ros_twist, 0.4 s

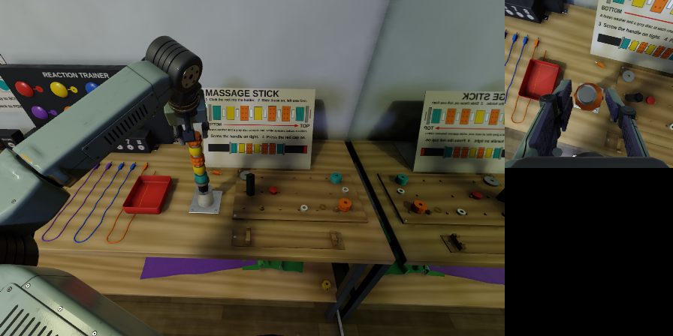R 727 275 273, 45 20 -87, 40 -91 0, 47. Base. Head 11 42. Camera 238 17 624, 73 15 -67, 20 -98 0

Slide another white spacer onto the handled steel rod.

twist: {linear: {x: -0.088, y: -0.042, z: 0.012}, angular: {x: 0.00, y: 0.00, z: 0.00}}
gripper: {position: 0.047}
cmd_vel: {linear: {x: 0.000, y: 0.000}, angular: {z: 0.000}}
head: {pan: 0.00, tilt: 0.00}
